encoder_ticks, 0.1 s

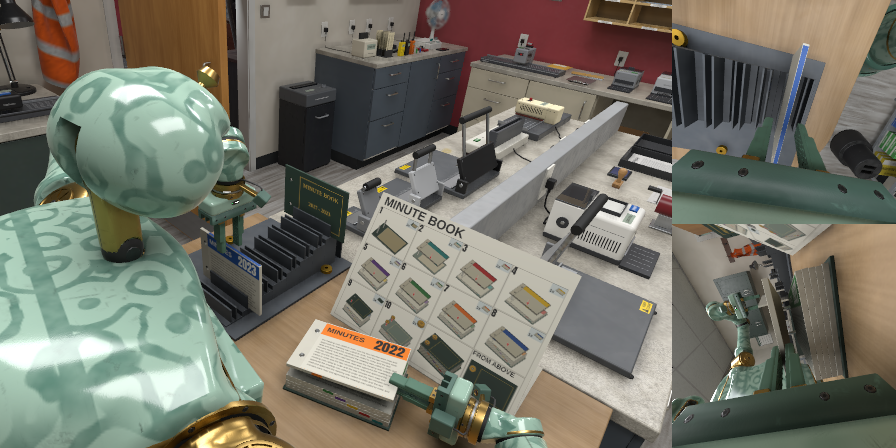R joints 74 32 -107 66 -26 89 -59, 440 -62 72, -38 92 -4, 2 -4 -100, 6. L joints 128 84 -119 131 -120 110 -67, 332 359 162, 0 -1 -100, -98 -20 1, 32. Torso joints 367. Base. Camera -22 -406 715, 55 66 -51, 79 -60 8
2893,2413,836,2801,1753,3061,1373,6,3506,2998,691,3540,680,3294,1288,32,367,0,0,2048

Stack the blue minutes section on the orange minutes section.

2885,2408,837,2791,1750,3068,1364,0,3496,3001,687,3542,675,3282,1293,32,368,0,0,2048
